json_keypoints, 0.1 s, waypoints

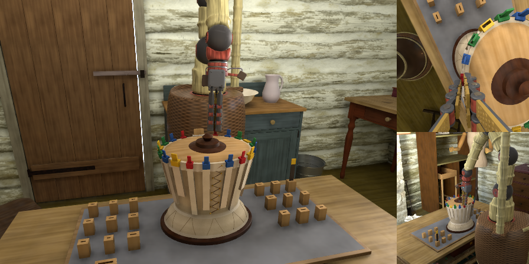R 410 -196 288, 13 -11 -99, 82 -55 17, 4. Base. Camera 1141 -642 551, -84 44 -32, 47 88 0
{"arm": {"points": [394.9, -181.8, 406.5, 400.1, -188.9, 286.2, 419.9, -202.1, 290.3]}, "base": [0.0, 0.0, 0.000]}

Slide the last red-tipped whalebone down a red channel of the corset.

{"arm": {"points": [394.3, -182.4, 407.1, 391.8, -184.3, 285.3, 426.7, -207.2, 292.3]}, "base": [-0.4, -0.4, -0.001]}
